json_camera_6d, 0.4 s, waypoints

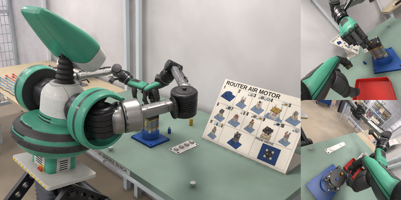R 4 31 1574, 1 95 32, -85 -17 50, 13, tips 14 33 124, 25 60 125, 6 61 125, -10 40 63, -21 39 57. L -26 15 1710, 31 93 21, -86 19 47, 68, tips 15 -5 125, 24 -88 125, 6 -88 125, -10 -40 66, -22 -39 60. Base. Camera 722, 1 -94 -34
{"right": {"position": [0.004, 0.031, 1.574], "rotation": [-0.528, 0.277, -0.803, -0.849, -0.165, 0.501], "gripper": 0.013, "thumb": [0.014, 0.033, 0.124], "index": [0.025, 0.060, 0.125], "middle": [0.006, 0.061, 0.125], "ring": [-0.010, 0.040, 0.063], "little": [-0.021, 0.039, 0.057]}, "left": {"position": [-0.026, 0.015, 1.710], "rotation": [-0.400, 0.326, -0.857, -0.861, 0.188, 0.473], "gripper": 0.068, "thumb": [0.015, -0.005, 0.125], "index": [0.024, -0.088, 0.125], "middle": [0.006, -0.088, 0.125], "ring": [-0.010, -0.040, 0.066], "little": [-0.022, -0.039, 0.060]}, "base": [0.000, 0.000, 0.000]}

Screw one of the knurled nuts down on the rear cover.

{"right": {"position": [0.005, 0.029, 1.574], "rotation": [-0.979, 0.064, -0.193, -0.204, -0.328, 0.923], "gripper": 0.000, "thumb": [0.017, 0.049, 0.119], "index": [0.022, 0.049, 0.121], "middle": [0.006, 0.052, 0.121], "ring": [-0.010, 0.041, 0.058], "little": [-0.021, 0.040, 0.053]}, "left": {"position": [-0.026, 0.015, 1.710], "rotation": [-0.400, 0.326, -0.857, -0.861, 0.187, 0.473], "gripper": 0.069, "thumb": [0.015, -0.004, 0.125], "index": [0.024, -0.088, 0.125], "middle": [0.006, -0.088, 0.125], "ring": [-0.010, -0.040, 0.066], "little": [-0.021, -0.039, 0.060]}, "base": [0.000, 0.000, -0.001]}
